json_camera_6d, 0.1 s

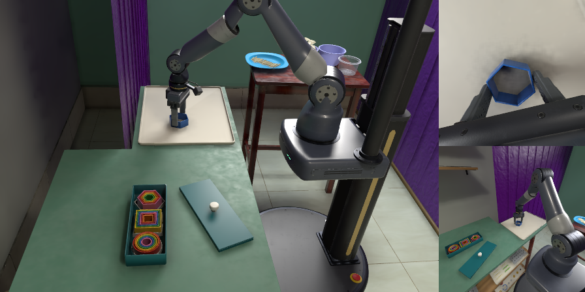R -152 -107 1436, -6 82 56, -27 53 -80, 70. Base. Camera 754, 6 -83 -56
{"arm": {"position": [-0.152, -0.107, 1.436], "rotation": [0.962, 0.197, -0.190, -0.268, 0.531, -0.804], "gripper": 0.070}, "base": [0.000, 0.000, 0.000]}

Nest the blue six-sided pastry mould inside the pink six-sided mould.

{"arm": {"position": [-0.152, -0.107, 1.436], "rotation": [0.962, 0.197, -0.190, -0.267, 0.531, -0.804], "gripper": 0.062}, "base": [0.000, 0.000, 0.000]}
